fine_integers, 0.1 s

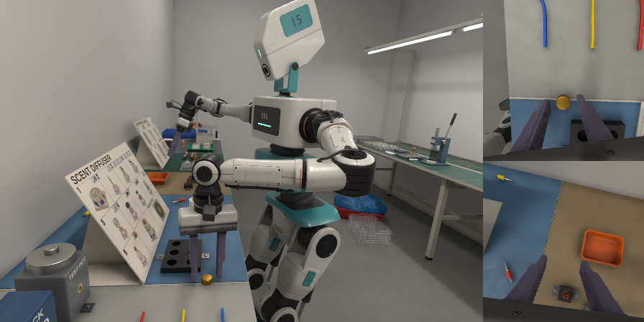R 438 -329 179, 37 -8 -93, -21 -98 0, 60. L 468 354 25, 0 0 -100, 99 -12 0, 48. Base. Camera 641 918 449, -39 -89 -24, -92 39 5
43805,-32863,17894,30269,-3265,5919,5984,46784,35363,2534,23511,20834,5,4814,0,0,0

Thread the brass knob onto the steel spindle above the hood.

43800,-32873,17901,30269,-3269,5921,5984,46793,35365,1460,23497,20827,15,814,-9,-1,0
